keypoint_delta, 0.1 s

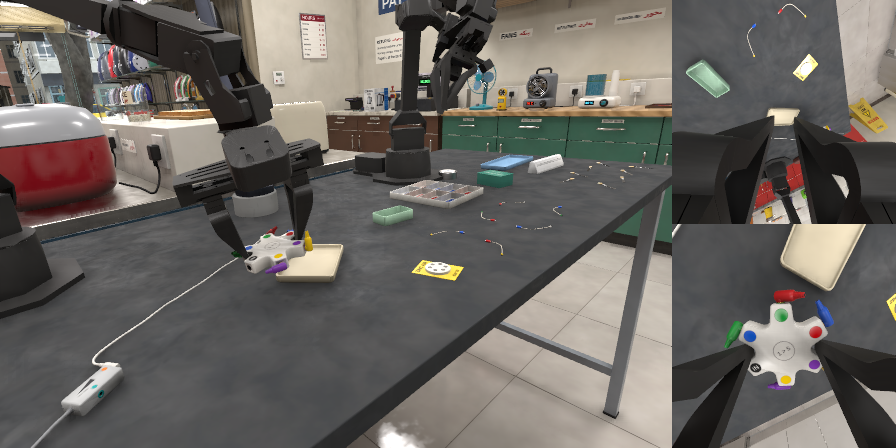R -83 162 416, 13 99 10, 93 -16 34, 56. L 169 31 662, -37 86 -35, 12 -33 -94, 18. Camera 255, -2 32 95, 100 6 0

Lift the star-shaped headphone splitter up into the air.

R501495521535500505501491523 L486498496484493500496499498
